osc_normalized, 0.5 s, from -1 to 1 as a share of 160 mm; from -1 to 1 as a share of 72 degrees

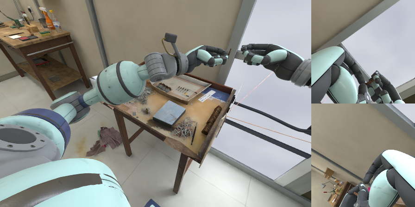R 570 94 363, -33 94 -1, 94 33 -5, 7, tips 17 31 107, 18 62 108, 6 43 75, -10 40 67. L 564 115 342, 32 -95 0, -95 -32 5, 0, tips 18 -37 106, 19 -52 108, 6 -44 64, -10 -42 57. Camera 115 50 519, 59 45 -67, 60 -80 -1

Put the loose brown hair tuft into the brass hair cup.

[-0.017, 0.082, -0.021, 0.012, 0.033, 0.000, 0.86, 0.000, 0.000, 0.000, 0.000, 0.000, 0.000, 0.000, 0.000, 0.000, 0.000, 0.000, 0.000, 0.003, -0.002, -0.002, 0.000, 0.000, 0.000, 1.00, 0.000, 0.000, 0.000, 0.000, 0.000, 0.000, 0.000, 0.000, 0.000, 0.000, 0.000, 0.000]
